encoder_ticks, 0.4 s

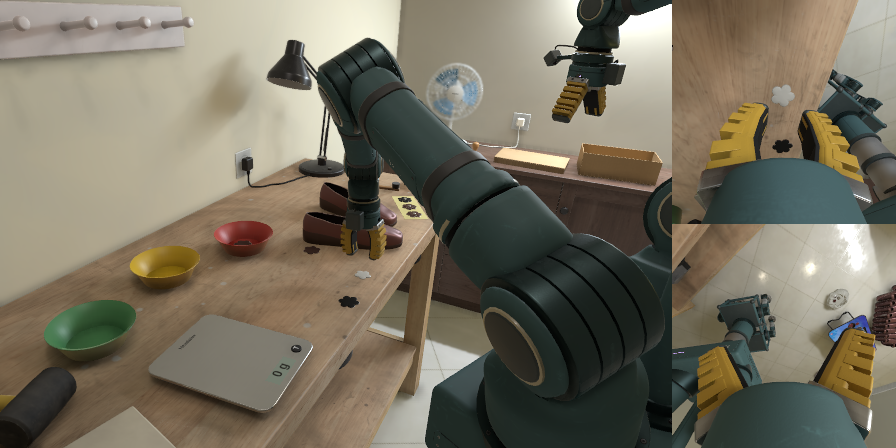R joints 5 -10 -14 115 -23 69 -12, 350 -391 360, 0 0 -100, 0 -100 0, 87. L joints -14 65 12 78 -35 52 -18, 586 -68 64, -5 -3 -100, -90 -44 6, 36. Torso joints 188. Camera -79 550 536, 71 -57 -41, -62 -79 3
2103,1936,1888,3361,1788,2833,1917,87,1887,2793,2186,2940,1646,2644,1847,36,188

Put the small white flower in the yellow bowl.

2103,1936,1889,3361,1787,2833,1918,87,1882,2800,2182,2934,1642,2640,1852,34,188
